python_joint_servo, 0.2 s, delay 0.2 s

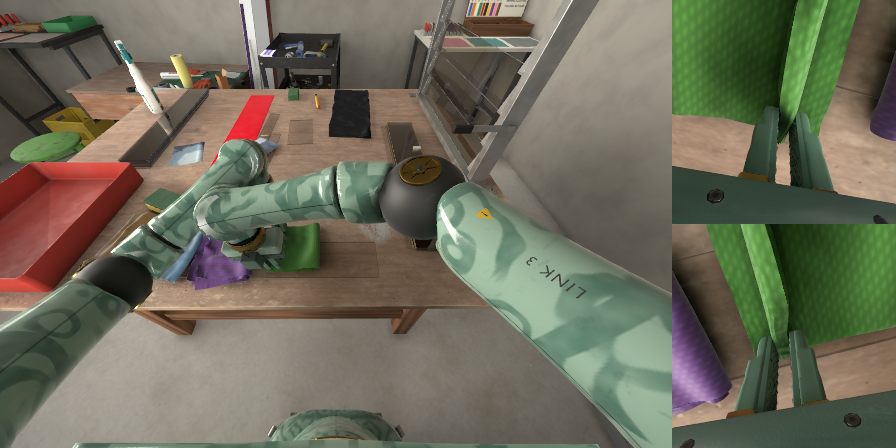R joints 98 -23 -111 61 116 -94 113, 455 149 28, 13 -13 -98, 0 -99 13, 11. L joints 61 22 -44 83 99 -127 -95, 567 150 28, 0 -15 -99, 0 99 -15, 11. Torso joints 249. Base. Head 0 50. Camera 182 1 498, 64 0 -77, 0 -100 0
right.servo_j([1.718, -0.401, -1.929, 1.068, 2.031, -1.632, 1.975])
right.gripper.move(0.011)
left.servo_j([1.068, 0.381, -0.777, 1.442, 1.727, -2.212, -1.653])
left.gripper.move(0.011)
torso.move(0.249)
base.move(0.000, 0.000, 0.000)
head.move(0.002, 0.873)

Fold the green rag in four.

right.servo_j([1.718, -0.340, -1.903, 1.153, 1.963, -1.541, 1.977])
right.gripper.move(0.022)
left.servo_j([1.106, 0.366, -0.837, 1.424, 1.726, -2.271, -1.588])
left.gripper.move(0.022)
